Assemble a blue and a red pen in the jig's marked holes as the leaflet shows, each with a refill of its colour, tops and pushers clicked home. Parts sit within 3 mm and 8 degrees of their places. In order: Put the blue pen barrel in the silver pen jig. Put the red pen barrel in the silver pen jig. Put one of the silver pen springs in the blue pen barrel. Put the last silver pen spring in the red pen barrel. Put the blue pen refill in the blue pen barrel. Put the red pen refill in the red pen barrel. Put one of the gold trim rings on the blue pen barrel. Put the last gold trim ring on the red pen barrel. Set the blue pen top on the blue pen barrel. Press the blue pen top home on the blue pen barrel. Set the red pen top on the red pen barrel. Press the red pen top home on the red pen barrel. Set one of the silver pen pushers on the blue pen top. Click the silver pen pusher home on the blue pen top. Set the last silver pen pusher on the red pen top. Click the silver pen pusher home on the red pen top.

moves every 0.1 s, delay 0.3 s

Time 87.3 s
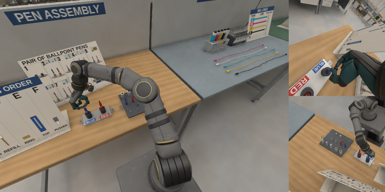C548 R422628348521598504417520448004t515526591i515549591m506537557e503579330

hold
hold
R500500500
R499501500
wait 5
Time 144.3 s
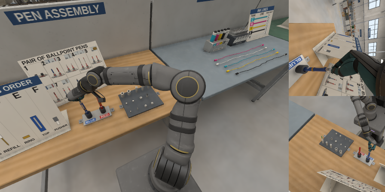C548 R423612344471586543410491457000t512535605i514543606m506537558e532561313

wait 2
Rt500504498i500497499m500500501
hold
Rm500500502
Rt500505498i501496498m500500501
R500501501m500500499
R500505501i501497499
R500509501t500503499i501500500m500500499
R500512501i500501500m500500501
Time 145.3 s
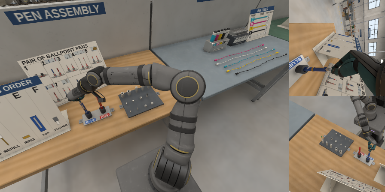C548 R423612344471586543410491457000t512534605i514542605m506537559e532561313

R500510500m500500502
R501508501t501504499i499500500
R501506501
R501501502t501505499i500498500
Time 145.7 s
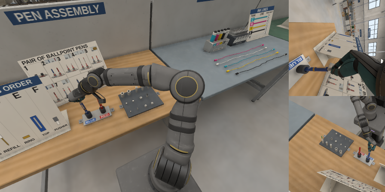C548 R422614344471586543410491457000t511533605i515542605m506537559e532562314

R500497501t502507498i501496498m500500499
R500493501m500500498
R500491501
Rt502507499i501494499
